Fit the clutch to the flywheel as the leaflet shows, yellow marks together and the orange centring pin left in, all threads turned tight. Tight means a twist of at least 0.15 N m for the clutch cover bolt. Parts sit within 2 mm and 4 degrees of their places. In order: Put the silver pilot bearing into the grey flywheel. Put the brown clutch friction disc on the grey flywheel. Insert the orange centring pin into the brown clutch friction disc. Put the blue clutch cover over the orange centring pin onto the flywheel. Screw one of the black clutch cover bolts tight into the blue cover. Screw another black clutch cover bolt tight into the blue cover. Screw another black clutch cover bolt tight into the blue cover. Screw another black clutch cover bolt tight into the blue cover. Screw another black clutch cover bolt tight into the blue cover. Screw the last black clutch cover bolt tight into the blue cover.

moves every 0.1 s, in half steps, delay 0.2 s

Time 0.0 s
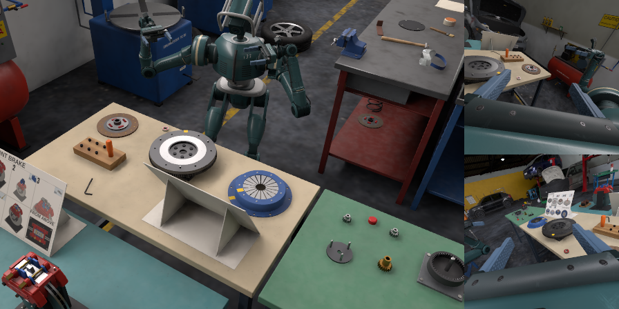C539 R424737751544507411410504456110e397807812 L531741734403508477477493597110e605804719

hold
R500496500 L500496500
R500486500e500486500 L500486500e500486500
R500472500e500474500 L500474500e500474502
R500460500e500462500 L500462500e500462500
R500452500e496452501 L500450500e501450496
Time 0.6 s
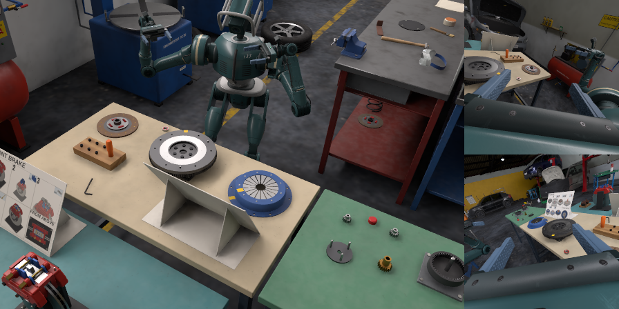C539 R424735751544507411410504456110e397805812 L530739734403508477477493597110e605802719

R500450500e495450503 L500448500e501446496
R500456500e500456502 L500456500e500454498
R500460500e500460500 L500460500e500460500
R500458500e500458500 L500458500e500460500
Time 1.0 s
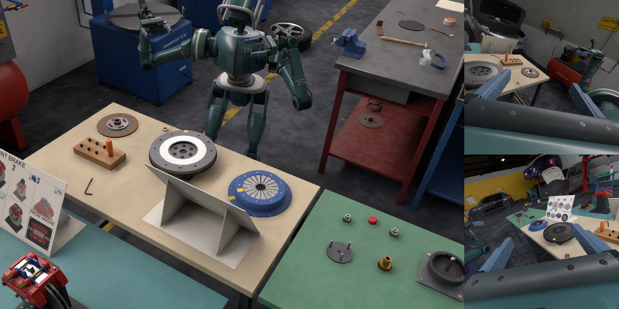C539 R424725751544507410410504456110e396796812 L531729734403508477477493597110e605793719

R500458500e500458500 L500458500e500460500
R500458500e500458500 L500458500e500458500
R500460500e500460500 L500460500e500460500
R500460500e500460500 L500460500e500460500
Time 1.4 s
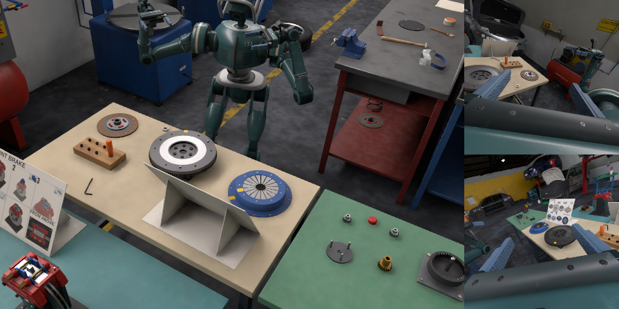C539 R424716751544507411410504456110e396787813 L531720734403508477477493597110e605784719

R500462500e502462498 L500462500e500464502
R500458500e502458498 L500458500e500460502
R500458500e500458498 L500458500e500458502
R500462500e502462498 L500462502e500462502
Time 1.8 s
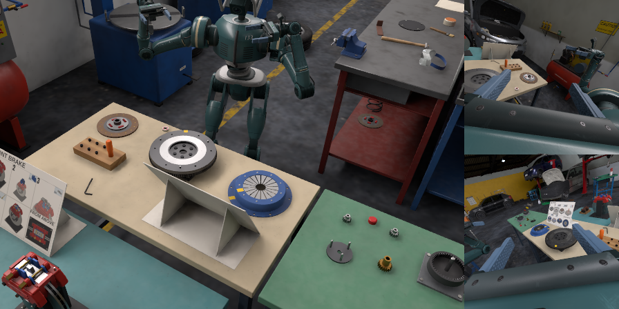C539 R424707751544507411410504456110e396778812 L531712734403508477477493597110e605775719

R500474500e505474497 L500474500e499476506
R500486500 L500486500e499488504
hold
hold
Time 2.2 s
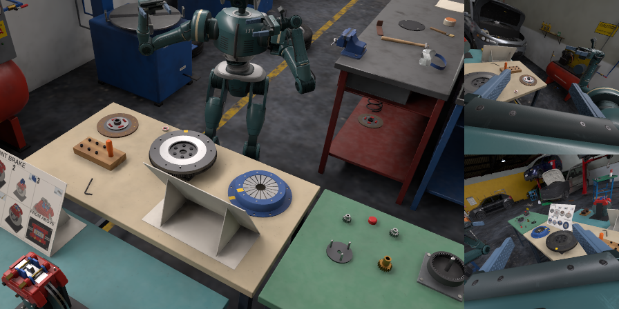C539 R424700751544507411410504456110e397771812 L531705734403508477477493597110e605768719

hold
B505500497
B515501491
B527501483
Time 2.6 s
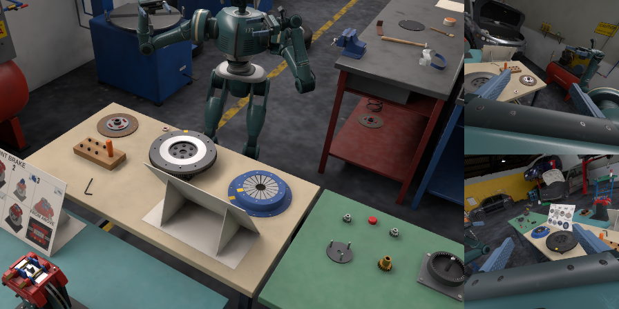C539 R424700751544507410410504456110e397770812 L530705734403508477477493597110e605767719

L499502494 B539501475
R499502496 B549501469
B558501463
B563501460
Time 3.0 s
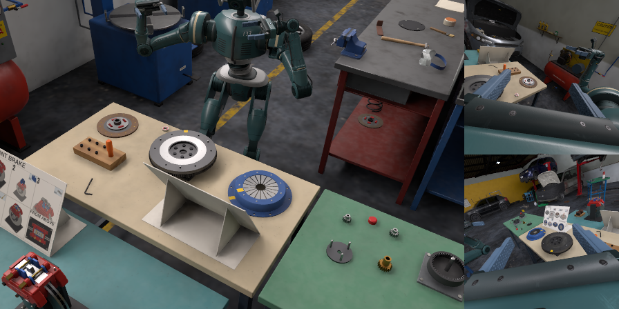C539 R418700745539506408408504461110e395770808 L524705722402508483482493598110e598767706

B567501457
B567501457
B565501459
B561501461
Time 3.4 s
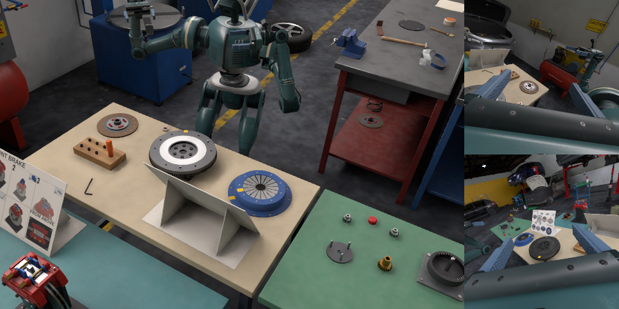C539 R404700731528507404404504473110e389770798 L507705696400508495494493600110e580767673

B554501465
B545501471
B535501477
B523500485
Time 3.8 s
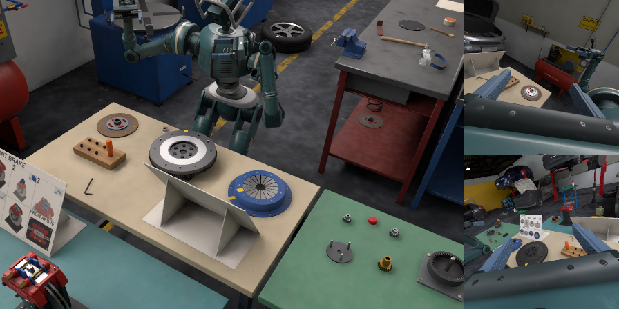C539 R390701721517507402402504483110e383770788 L488705675401508506505493600110e558767643

B511500493
hold
hold
hold
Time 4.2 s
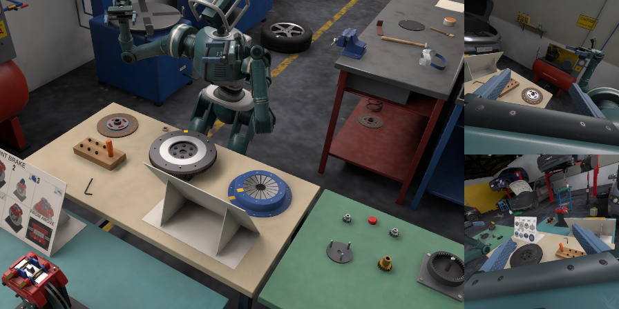C539 R385701718513507401401504487110e379770785 L481705668401509510509493599110e547767631

hold
hold
hold
R504524476506500501460 L509514483506498491500
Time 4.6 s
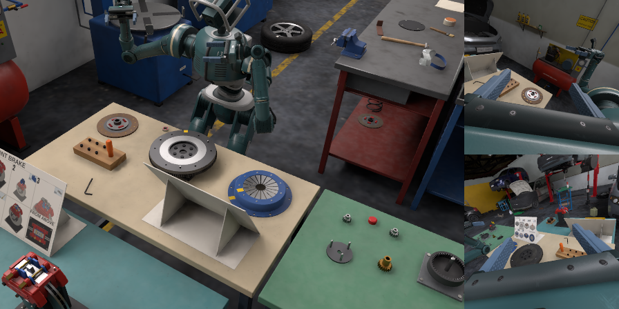C539 R386700718513507401401504487110e380770785 L482705669401508509509493599110e547767631

R505548448510500502460 L518530467514494480500
R508566428514500502460 L524540453517492474500
R509574422516500503460 L527544448517490473500
R510576421518500501464 L529544448517488473500
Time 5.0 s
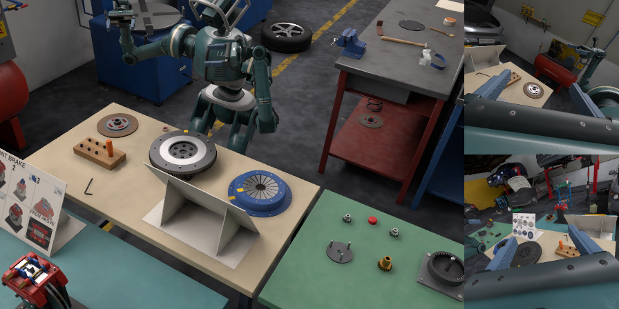C539 R386707711513511402401504487090e380772785 L484709664402517507505486599110e551768632

R510578421518500501500 L529544448517486473500
R510578421518500503500 L529544448517484471500
R510578419518500503500 L529544448517484471500e555490510
R510578421518500503500 L529542448517482473500e565484513
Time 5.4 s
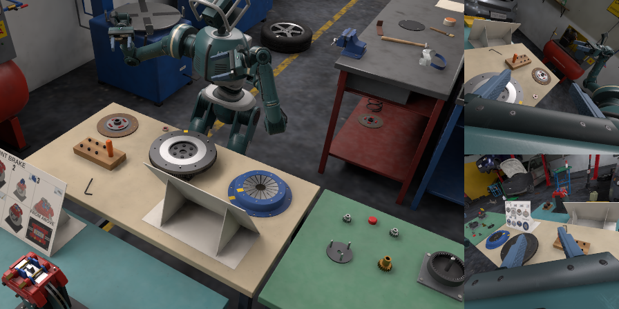C539 R389723694513524404401504487054e382774785 L490718653407536502492474596110e560769633

R511580425520502501500e484478485 L530542446515482474500e564484517
R516584430522502502500e483480471 L530542446515480474500e568476520
R522586435526500502500e482488454 L530544446513478474500e564474519
R530590446532500504500e486496441 L532542447512478476500e555474520
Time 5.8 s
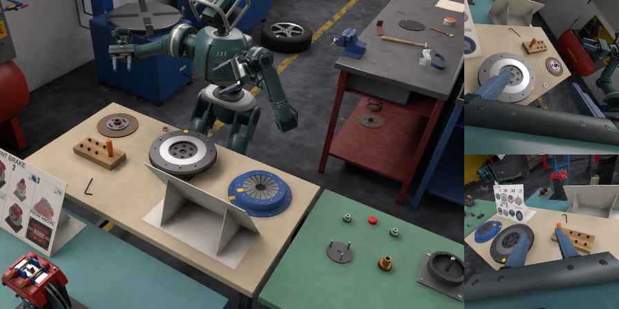C539 R391740678513538408401504488050e379770784 L496727642415553496474466591110e572766636

R536590458536502504500e490504431 L532542447512476476500e555468522
R539582474537502507500e496506432 L532542447510476477500e546468518
R543578487537500507500 L534542447508474477500
R545570500538500505500 L532540447508474477500e525478510
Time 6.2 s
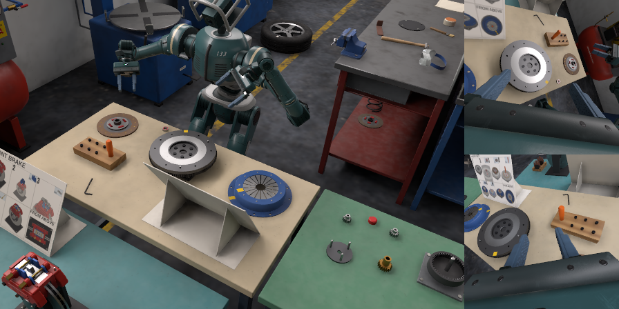C539 R399759667511558420401504489050e376769773 L503736630428568488453464581110e585761640

R547564508538502505500 L532540447508472477500e527468511
R548560518538502505500 L532540447506472479500e523472510
R550556525538500505500 L534540445506470479500
R550552529538500505500 L532540447503470480500
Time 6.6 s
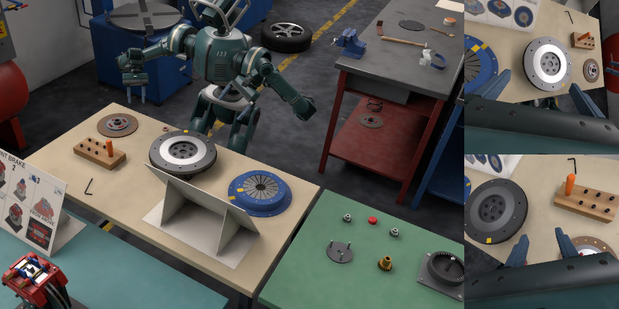C539 R408773667508578438401502490050e376771760 L510745619443580480433469568110e591755643

R552550529538500505500e507492446 L532540447501470480500
R551548531538500505500e500478451 L534540447501470482500
R551548533540500505500e498470453 L534538447499470482500e502488500
R551550533538500503500e502472454 L534538447497470481500e502488498
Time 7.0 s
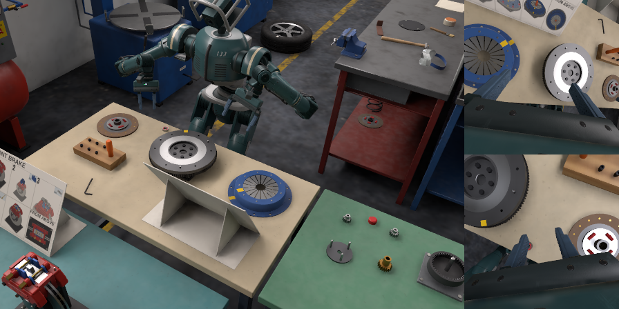C539 R419784673505592462400501491050e378771749 L516753607461588472416479551110e593753644

R551554533536500502500e504474456 L534536447497468483500
R547566531534500504500e505476458 L534538447497468483500
R538572525530500503500e504476466 L531536449495470485500
R524564516518500501500e501482482 L526530458494476489500
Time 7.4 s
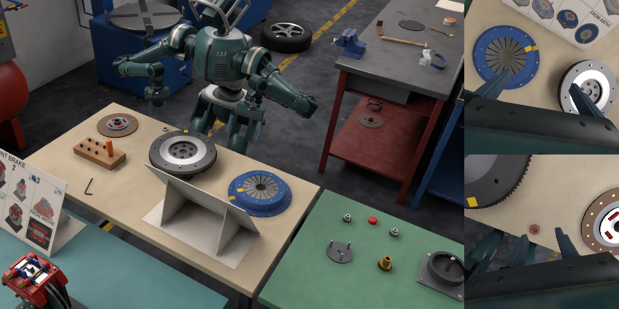C539 R430796680501599488400500491050e378765739 L524761596479591464405491530110e592752643

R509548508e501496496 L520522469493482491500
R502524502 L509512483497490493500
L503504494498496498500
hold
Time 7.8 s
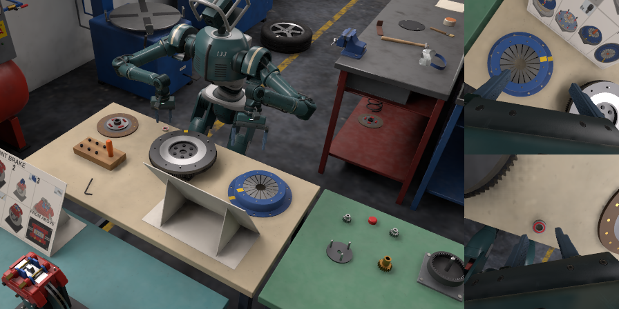C539 R434808683500600500400500491050e379762735 L529767588493591458401499515110e591753642

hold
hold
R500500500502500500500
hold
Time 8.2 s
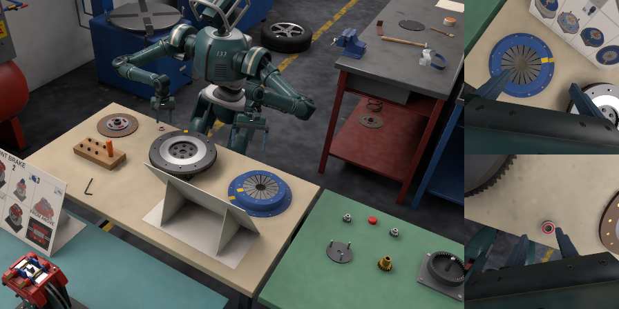C539 R434808683500600499400500491050e379762735 L529767587494590458401500514110e590753642

R500502500
R489516502
R474536508
R472546509
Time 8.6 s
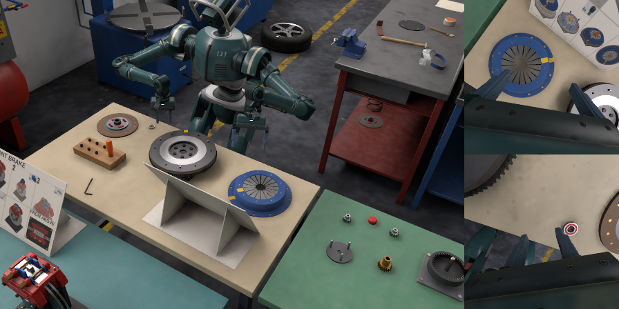C539 R434808683500600500400500491050e379762735 L529767587494590458401500514110e590753642

R485546505
R496530501
hold
hold
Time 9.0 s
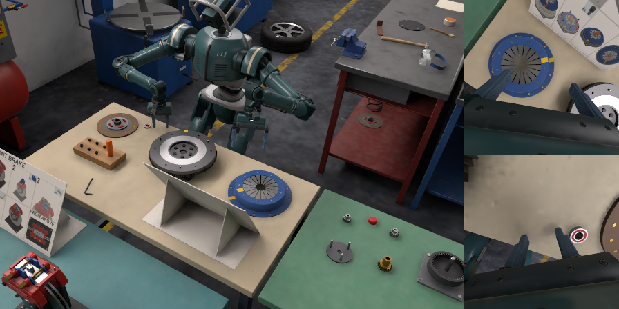C539 R430817685500600500400500491050e378765740 L529767587494590458401500514110e590753642

hold
hold
R494468501
R481440503
R450446509
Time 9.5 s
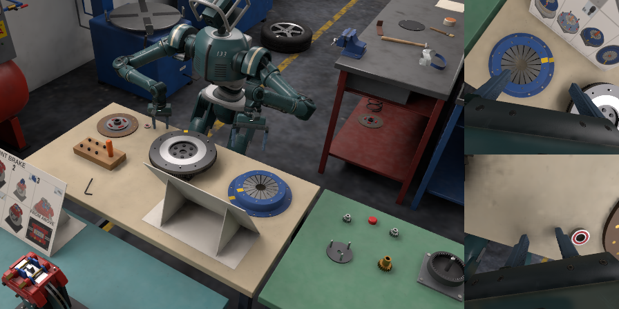C539 R430818685500600500400500491050e378766740 L529767587494590458401500514110e590753642

R422472515
R424490515
R445496511
R471500505
